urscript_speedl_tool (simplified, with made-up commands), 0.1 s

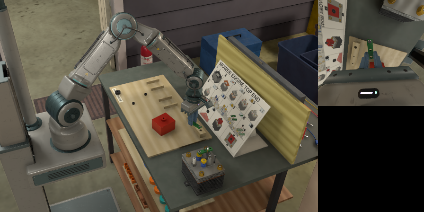R 146 1071 1240, 0 100 0, -71 0 -71, 14. Base. Camera 1926, 0 62 78, 100 0 0

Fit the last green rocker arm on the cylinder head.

speedl(in_tool([0.131, 0.028, -0.112, -0.05, -0.01, 1.52]), a=5)
rq_move(233)
set_base([0.000, 0.000, 0.00])
